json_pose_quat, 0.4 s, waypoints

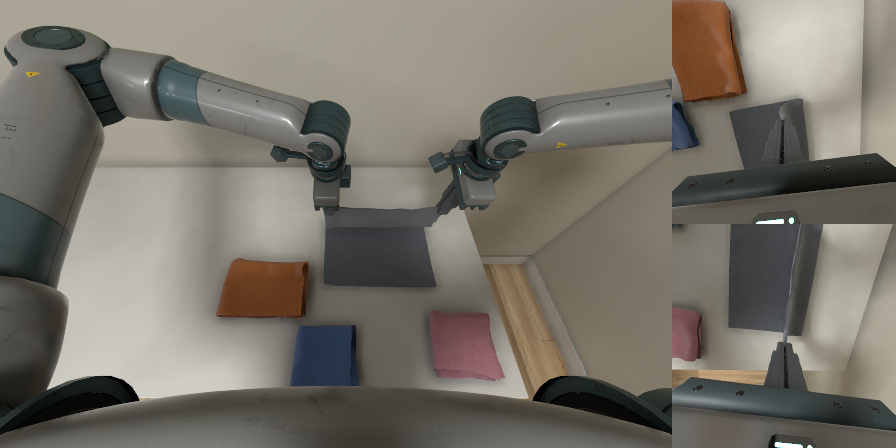R 518 -256 993, 20 0 -98, 98 -1 20, 3. L 523 15 983, 20 0 -98, 98 -1 20, 3. Base. Head 0 55. Camera 128 -1 1488, 57 0 -82, 0 -100 0
{"right": {"position": [0.518, -0.256, 0.993], "rotation": [0.071, 0.707, 0.701, 0.071], "gripper": 0.003}, "left": {"position": [0.523, 0.015, 0.983], "rotation": [0.070, 0.708, 0.700, 0.069], "gripper": 0.003}, "base": [0.000, 0.000, 0.000], "head": [0.000, 0.961]}

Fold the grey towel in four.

{"right": {"position": [0.456, -0.256, 0.943], "rotation": [0.089, 0.708, 0.695, 0.084], "gripper": 0.000}, "left": {"position": [0.461, 0.016, 0.933], "rotation": [0.085, 0.706, 0.698, 0.086], "gripper": 0.000}, "head": [0.000, 0.959]}
